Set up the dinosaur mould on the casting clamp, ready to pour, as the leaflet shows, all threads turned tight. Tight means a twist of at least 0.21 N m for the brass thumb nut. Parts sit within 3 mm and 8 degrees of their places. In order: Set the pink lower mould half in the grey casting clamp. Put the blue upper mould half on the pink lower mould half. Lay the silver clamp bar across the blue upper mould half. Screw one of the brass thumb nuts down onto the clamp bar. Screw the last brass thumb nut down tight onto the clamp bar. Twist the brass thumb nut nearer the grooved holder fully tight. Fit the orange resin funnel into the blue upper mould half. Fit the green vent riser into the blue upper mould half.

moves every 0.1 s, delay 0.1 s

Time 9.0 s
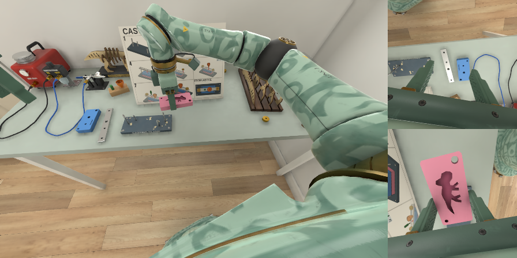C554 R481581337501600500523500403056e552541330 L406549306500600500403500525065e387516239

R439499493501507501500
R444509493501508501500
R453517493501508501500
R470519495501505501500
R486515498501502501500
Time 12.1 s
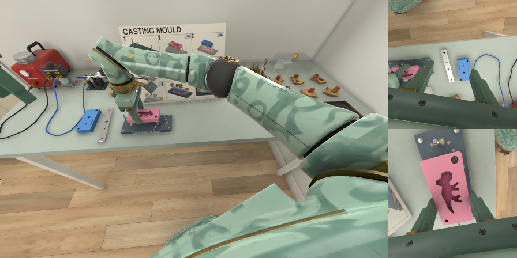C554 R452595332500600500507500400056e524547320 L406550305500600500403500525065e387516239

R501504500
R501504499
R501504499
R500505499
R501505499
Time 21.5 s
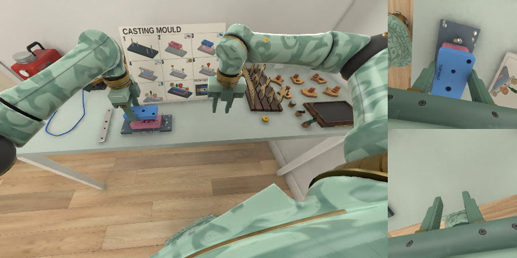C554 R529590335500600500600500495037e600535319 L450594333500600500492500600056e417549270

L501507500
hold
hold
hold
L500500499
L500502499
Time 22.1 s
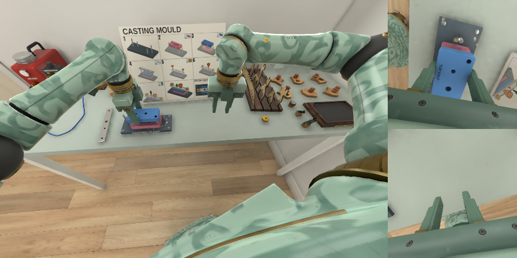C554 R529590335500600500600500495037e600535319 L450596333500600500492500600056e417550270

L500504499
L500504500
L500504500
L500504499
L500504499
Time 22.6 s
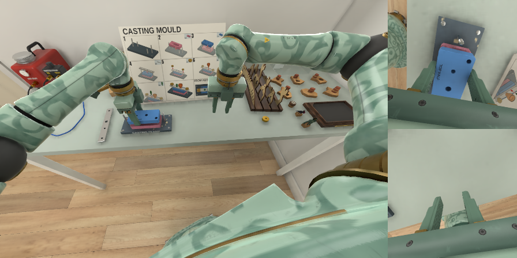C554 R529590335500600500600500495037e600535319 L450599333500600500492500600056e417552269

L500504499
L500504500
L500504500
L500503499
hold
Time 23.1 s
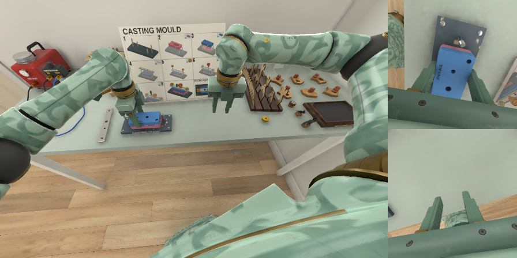C554 R529590335500600500600500495037e600535319 L450601333500600500492500600056e417553269

hold
L500500500
hold
hold
L500500500500500500514
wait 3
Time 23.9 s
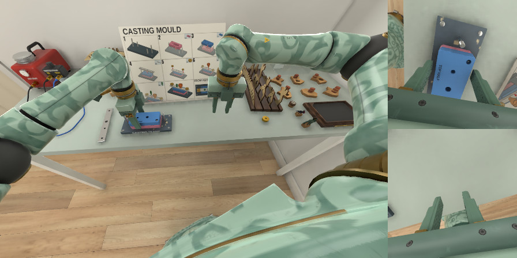C554 R529590335500600500600500495037e600535319 L450601333501600499492501600070e417554269

L501496499
L501490499
L496479499501495500500
L490468498500487500500
L481467497500477500500
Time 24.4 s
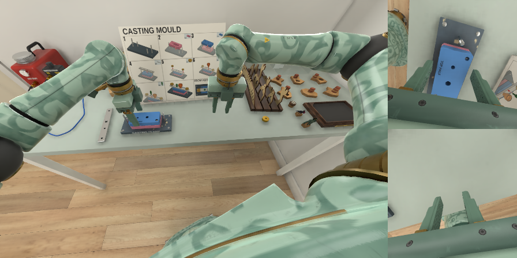C554 R529590335500600500600500495037e600535319 L448593333501600500483500599070e415548269

L474475497500466500500
L469484497500459500474
L467489497499457500500
L467493497499458500500
L467496497500458500500
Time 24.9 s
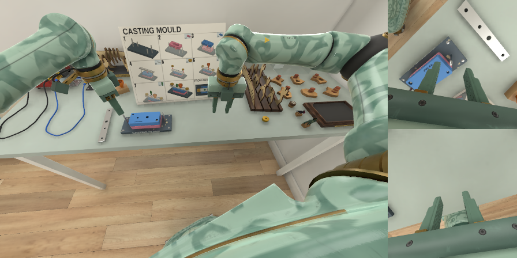C554 R529590335500600500600500495037e600535319 L432585331500600500422500563044e406538265

L467498496500457500500
L467499496500457500500
L469504497500460500500
L472510497500464500500
L480514498500473500500
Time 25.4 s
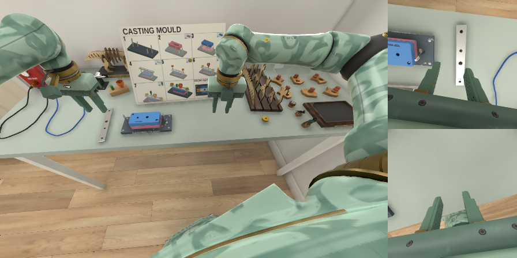C554 R529590335500600500600500495037e600535319 L415586330500600500400500492044e400535259

L490515499500487500500
L498512499
L500506499501500500500
hold
hold
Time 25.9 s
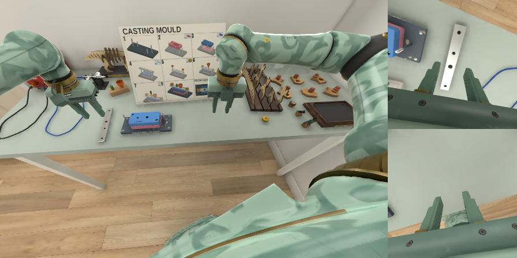C554 R529590335500600500600500495037e600535319 L412592330500600501402501480044e399538258

hold
L501505500
L500512500
L500522501499500501500
L500529501
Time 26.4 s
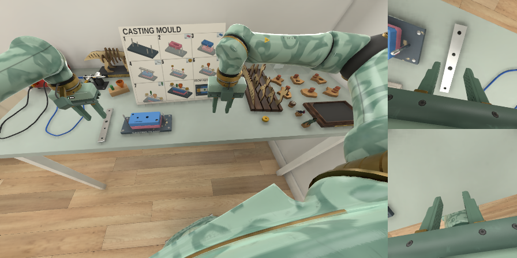C554 R529590335500600500600500495037e600535319 L412597330500600500402500480044e399541259

L500527500
L500521500
L500514500
L500510499
L500506499
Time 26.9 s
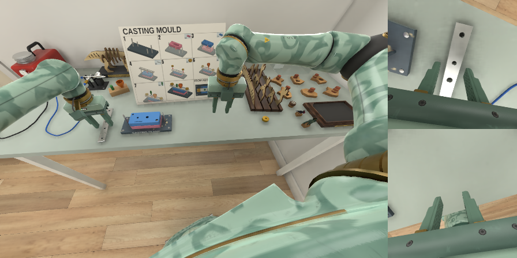C554 R529590335500600500600500495037e600535319 L412607330499600500402499480044e401546259

L500503500
L500501500
hold
hold
L500499499500501500460
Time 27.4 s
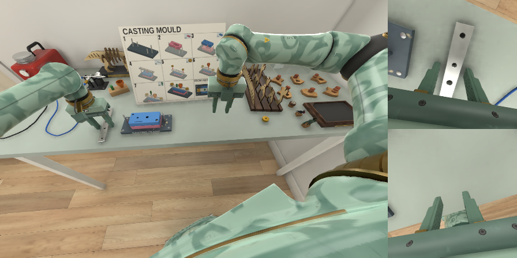C554 R529590335500600500600500495037e600535319 L412609330499600500402499480044e401547259

L500499499500501500460
L500499500500500500468
hold
hold
L501500499
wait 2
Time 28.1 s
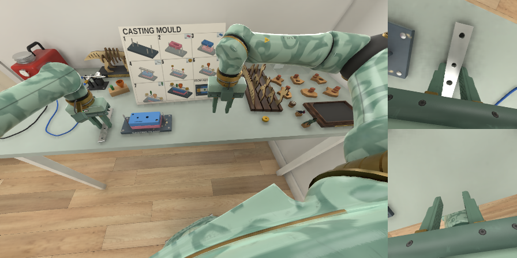C554 R529590335500600500600500495037e600535319 L412609330499600500402499481025e401547259

hold
L500493499
L500484499500501500500
L504469500500505500500
L509458500500511500500
L519457501500524500500
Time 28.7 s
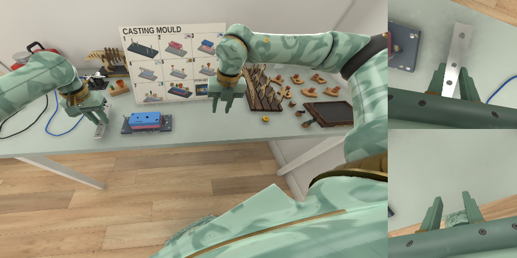C554 R529590335500600500600500495037e600535319 L414600330499600500401499486025e400544259

L528465501500536500500
L533477502500542500500
L534487502500543500500
L534494502500543500500
L534497502500543500500
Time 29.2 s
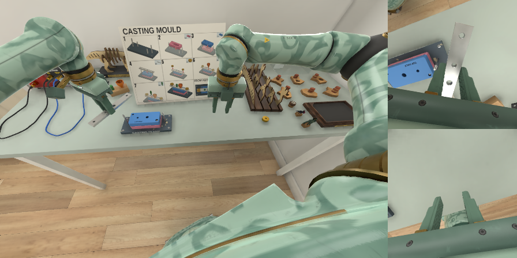C554 R529590335500600500600500495037e600535319 L431586331500600500420500560025e406539264

L534499502500543500500
L533500502500542499500
L531501502500539499500
L527501501501535500500
L518504501501523500500
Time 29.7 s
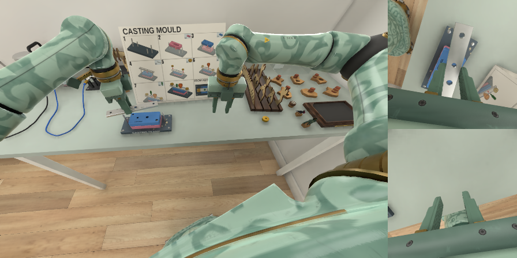C554 R529590335500600500600500495037e600535319 L446586333501600500476500597025e413542269

L509507500500511500500
L503505500500504500500
L501502499
hold
hold
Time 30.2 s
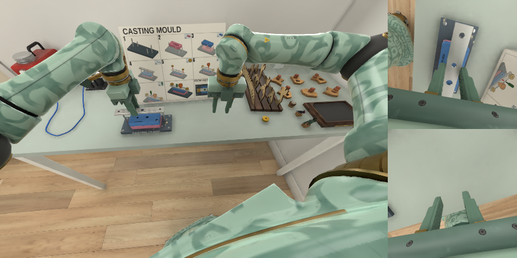C554 R529590335500600500600500495037e600535319 L450589333500600500492500600025e416545270

hold
hold
hold
L499499500
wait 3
L501499499
L503500499
L505501500
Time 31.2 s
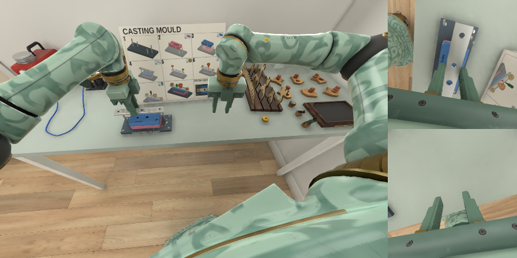C554 R529590335500600500600500495037e600535319 L450589333500600500492500600025e416545270

L505502500500501500500
L504503499
L502503499
L501503500
L501504500
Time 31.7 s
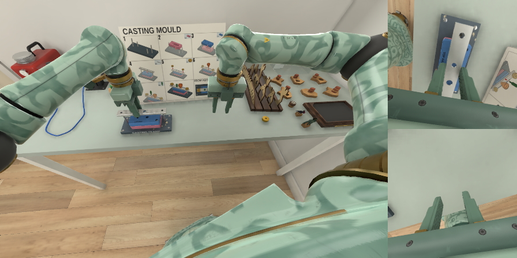C554 R529590335500600500600500495037e600535319 L452591333500600500493500600025e417547270

L500504499
L500504499
L500504499
L500504500
L500504500
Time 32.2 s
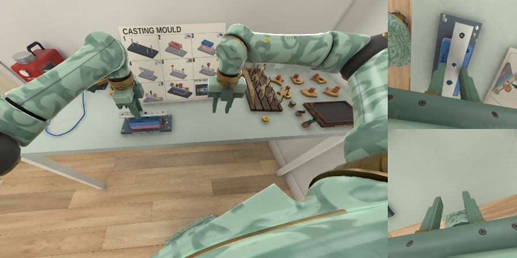C554 R529590335500600500600500495037e600535319 L452593333500600500493500600025e417548270

L501504499
L501504499
L500504499
L500504500
L500504500
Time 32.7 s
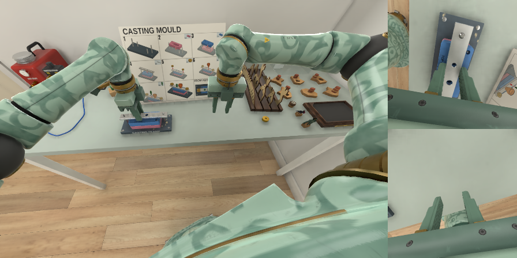C554 R529590335500600500600500495037e600535319 L452596333500600500493500600025e418550270

L500503499
hold
hold
L500499500
hold
hold
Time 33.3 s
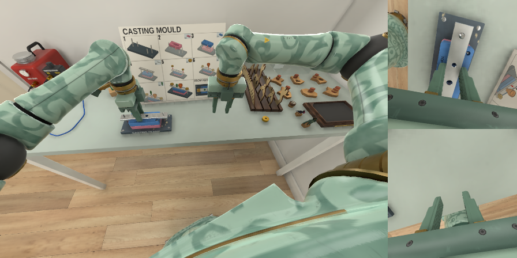C554 R529590335500600500600500495037e600535319 L452597333500600500493500600025e418550270

hold
R507500500 L500500499500500500513
R516500501 L500499499
R531499501 L501494499
R544499502 L499487499
R553500502 L490478494
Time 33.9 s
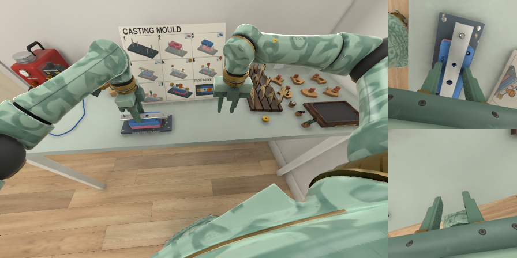C554 R536590336500600500600500495037e606535315 L452596333500600500493500600038e418550270

R558500502 L478471489
R559500502 L465473483
R559500502 L455480478
R556501502499500499500 L450491477
R549503502 L450499477
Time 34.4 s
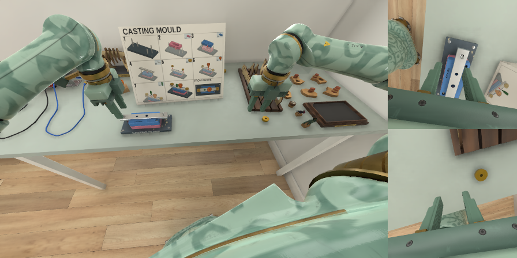C554 R566590337499600500600501495037e626537294 L438584327500600500493500600038e405543263

R531508502 L454504478
R514510501 L459505480
R504507500 L470503485
L482501490
L492499495
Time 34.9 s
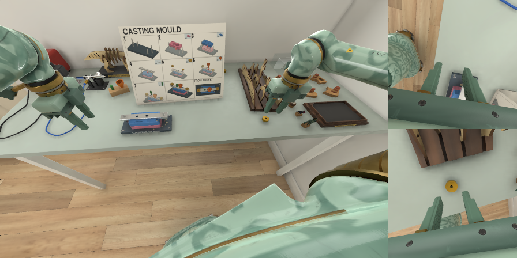C554 R581594338500600500600500495037e632538285 L416585316501600500493500600038e391545250

hold
hold
hold
R500508501500503500500
R500518503501505500500
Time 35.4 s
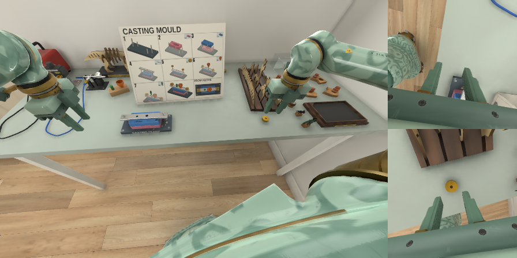C554 R581595338500600500600500493037e631539286 L413585315500600500493500600038e390545248

R500523503501505500500 L500500500
R500523502500504500500
R500519501
R500514500
R500508500
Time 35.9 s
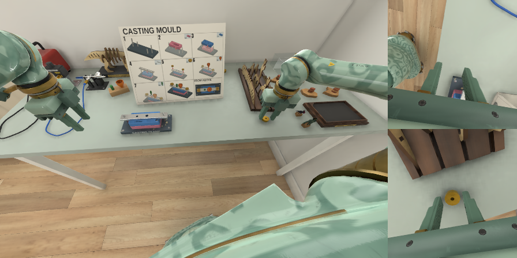C554 R580606340500600500599500488037e630539287 L413585315500600500493500600038e390545248

R500505499
hold
hold
hold
R500500500501501500464
hold
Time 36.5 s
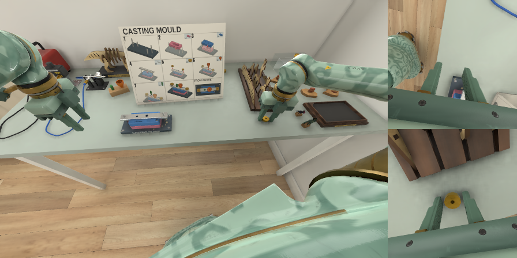C554 R580608340500600500599500488037e630539288 L413585315500600500493500600038e390545248

R500500499500500500500
hold
hold
hold
R500493500
R498485500
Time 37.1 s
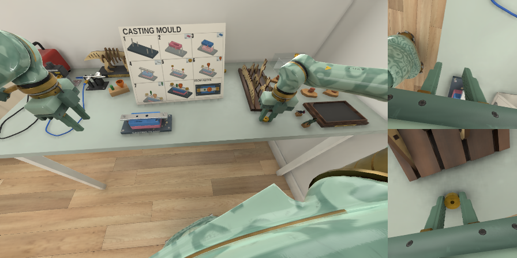C554 R580608340500600500599500487026e630539287 L413585315500600500493500600038e390545248

R487476500500497500500
R474471499500493500500
R458475499500490500500
R447483499500488500500
R442490499499487500500e468493542
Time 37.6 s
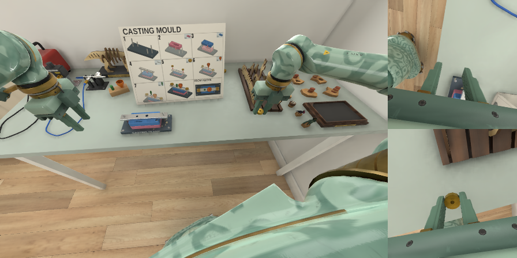C554 R563595339501600501600499501026e624538298 L413585315500600500493500600038e390545248

R441492498499486501500e465491540
R441492498500486501500e460492538
R441493498500486501500e458493535
R441494499500486501500
R441494499500486501500
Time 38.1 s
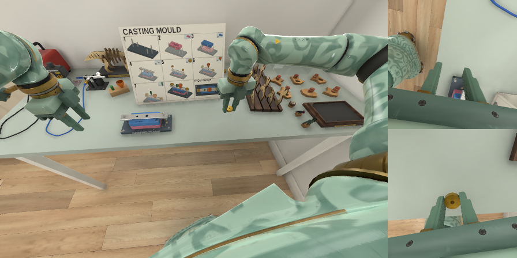C554 R532591339501600500596499527026e602534318 L413585315500600500493500600038e390545249

R441493499500486501500
R441493498500486501500
R440493499500486501500
R440493499501486501500
R441493499501486501500
